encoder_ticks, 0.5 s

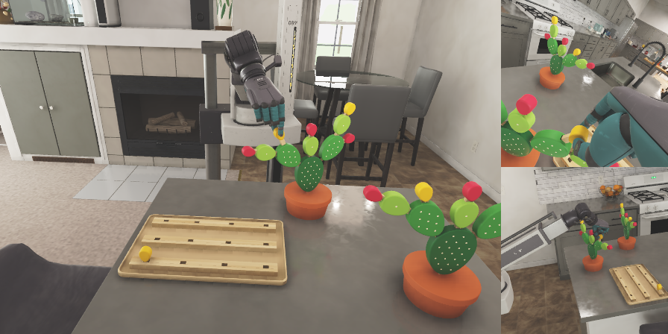R joints 11 113 89 25 -76 -17, 679 -19 251, 5 22 -97, 98 20 10, 0, tips 15 36 121, 15 64 122, 7 32 70, -8 28 65, -17 31 57. Torso joints 625. Base. Camera 1416 -187 507, -89 12 -43, 13 99 2
2174,3334,89,2333,1178,1858,0,15,36,121,15,64,122,7,32,70,-8,28,65,-17,31,57,625,0,0,2048

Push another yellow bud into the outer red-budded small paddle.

2169,3327,87,2324,1184,1865,0,19,63,109,21,35,112,7,33,70,-8,29,63,-17,31,57,625,0,0,2048
